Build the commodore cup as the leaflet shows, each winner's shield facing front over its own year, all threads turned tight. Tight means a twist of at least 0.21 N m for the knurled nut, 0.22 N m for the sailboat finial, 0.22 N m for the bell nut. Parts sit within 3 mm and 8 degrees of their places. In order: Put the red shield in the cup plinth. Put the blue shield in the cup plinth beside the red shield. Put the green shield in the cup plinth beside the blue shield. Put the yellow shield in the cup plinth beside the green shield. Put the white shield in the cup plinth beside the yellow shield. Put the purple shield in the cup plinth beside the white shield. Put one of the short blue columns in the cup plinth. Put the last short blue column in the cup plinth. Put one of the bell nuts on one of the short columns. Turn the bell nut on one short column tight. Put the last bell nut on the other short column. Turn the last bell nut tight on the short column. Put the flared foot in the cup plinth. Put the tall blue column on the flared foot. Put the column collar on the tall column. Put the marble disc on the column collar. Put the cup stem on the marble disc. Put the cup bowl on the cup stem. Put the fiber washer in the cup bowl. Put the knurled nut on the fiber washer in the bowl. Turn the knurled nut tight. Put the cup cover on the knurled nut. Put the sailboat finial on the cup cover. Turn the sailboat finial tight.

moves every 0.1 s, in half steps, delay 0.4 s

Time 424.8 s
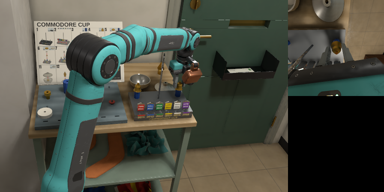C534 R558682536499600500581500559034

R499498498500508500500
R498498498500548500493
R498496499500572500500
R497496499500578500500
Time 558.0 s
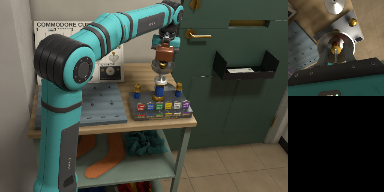C534 R536654528500600501599500489041

R529472612488430499497
R536498637484412497500
R536530629484404495500
R527570604485400493500
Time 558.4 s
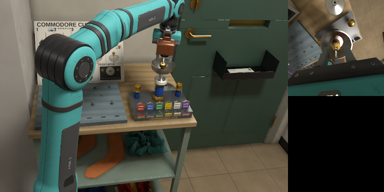C534 R536645531500600499600500497041

R522610576486400491500
R518640552489400487500
R514656542491400486500
R513662535493400485500
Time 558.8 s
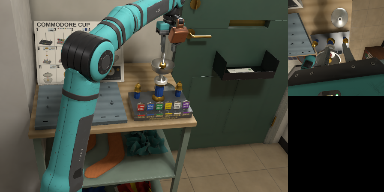C534 R543648552505599491588500547038

R510654533493410485500
R508636526495426487500
R504600516498450490500
R502558508
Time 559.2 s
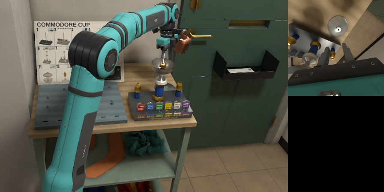C534 R546672561517598491549500587038

hold
hold
hold
R498498498
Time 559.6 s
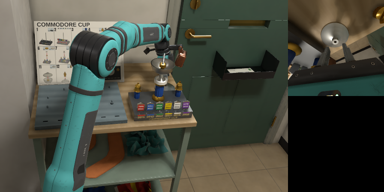C534 R547691564525597495517500598038

R498500498
R497518496
R497534494
R497534494
R499522496
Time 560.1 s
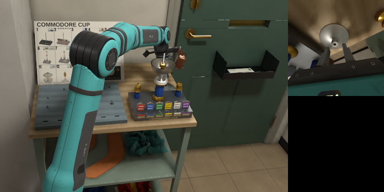C534 R547692564526597496516500599038

hold
hold
R498498498
R498498498500500500462
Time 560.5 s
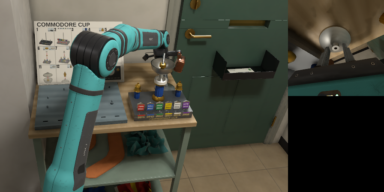C534 R547698564526597496516500599038

hold
hold
hold
hold
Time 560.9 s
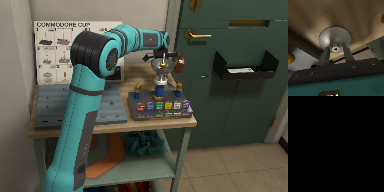C534 R547698564526597496516500599026

hold
R498472498
R497444496
R496402490500502500500
R493372485500506500500
R492352479500508500500
R492342477500510500500
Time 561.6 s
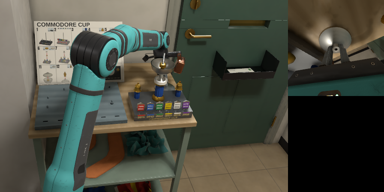C534 R547697564525597496516500599021

R493342475500510500500
R493342477500512500500
R490340475500512500500
R490342476500512500500
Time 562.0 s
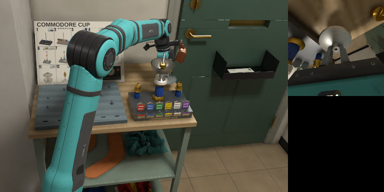C534 R546677562525597495519500598021

R491346471500510500500
R488356464500510500500
R480386439500510500500
R473420410500512500500
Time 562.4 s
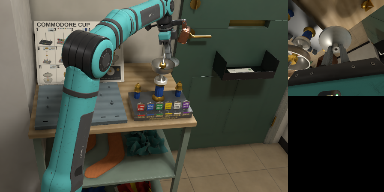C534 R545651558525597494526500597021

R463454379499512498500
R459480366500510500500
R462502384500508500500
R471518413
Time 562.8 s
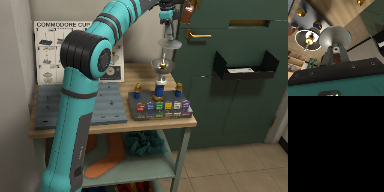C534 R543629551524597492531500595021

R483518451498504501500
hold
hold
hold
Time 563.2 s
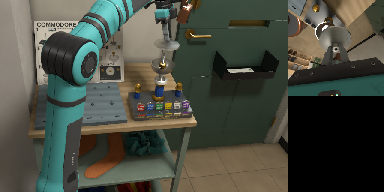C534 R537626531524597492537499593021

hold
hold
R499502498
R499510498501500497500
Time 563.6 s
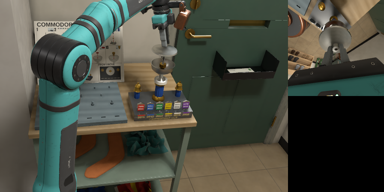C534 R536628527523597490538500592021

R500514500
R497516499
R497516499
R497516497
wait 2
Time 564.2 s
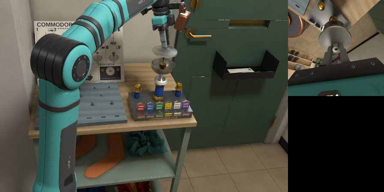C534 R536630527524597491538499592021

hold
hold
R499522498
R499544498
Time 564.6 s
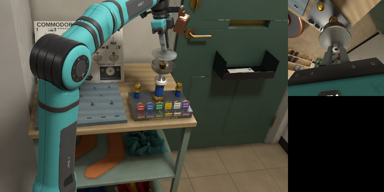C534 R536633527524597491538499592021

R499556498
R497548499
R497532497500500500500
R497518499
hold
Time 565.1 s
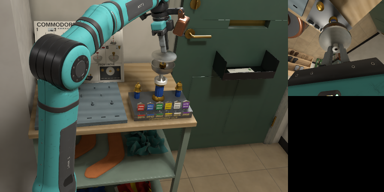C534 R536638527524597491538499593021

hold
hold
R497500497500500500514
hold
